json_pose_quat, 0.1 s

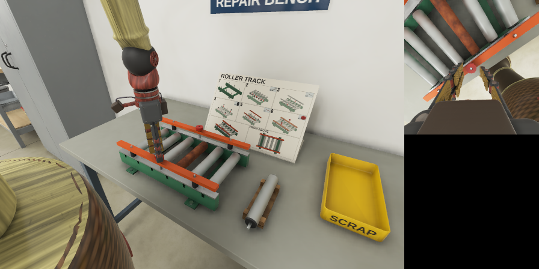R 398 198 134, 0 0 -100, -36 -93 0, 44. Camera 174 -271 498, 56 64 -52, 74 -67 -3
{"arm": {"position": [0.398, 0.198, 0.134], "rotation": [0.002, 0.983, -0.185, 0.001], "gripper": 0.044}}

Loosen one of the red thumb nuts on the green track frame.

{"arm": {"position": [0.399, 0.198, 0.124], "rotation": [0.001, 0.983, -0.185, 0.002]}}
